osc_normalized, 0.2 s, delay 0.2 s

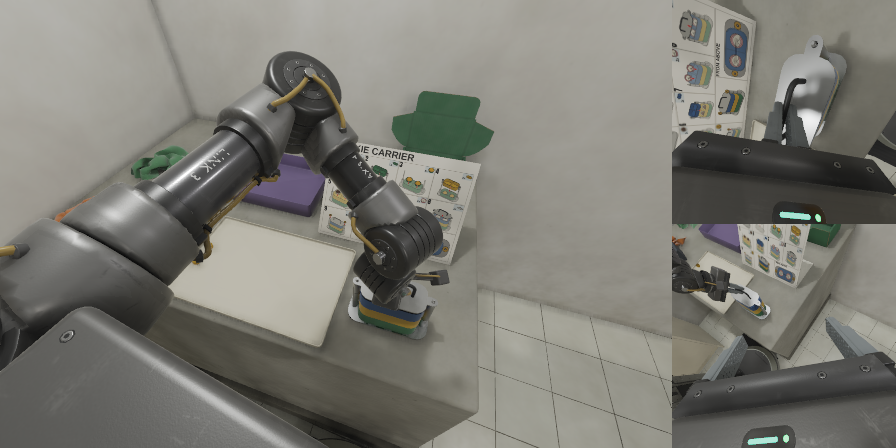R 433 -314 426, 45 55 -71, 77 -63 0, 110. L 489 58 161, 52 -8 -85, -85 -10 -51, 7. Base. Camera 122 33 709, 62 29 -73, 43 -90 0

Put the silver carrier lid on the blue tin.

[0.000, 0.000, 0.000, 0.000, 0.000, 0.000, -1.00, -0.002, -0.002, -0.010, 0.000, 0.000, 0.000, 1.00, 0.000, 0.000, 0.000]
